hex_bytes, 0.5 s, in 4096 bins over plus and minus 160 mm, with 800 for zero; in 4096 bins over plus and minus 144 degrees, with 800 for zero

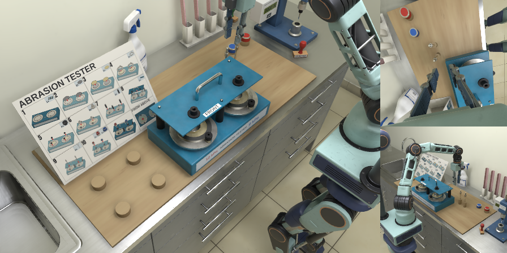R 162 756 1066, -2 100 2, 70 3 -72, 35. Base. Camera 1002, 1 76 65, 100 -1 0

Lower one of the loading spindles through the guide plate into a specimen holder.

BC26759AF7E27FD7FFBF8800800800
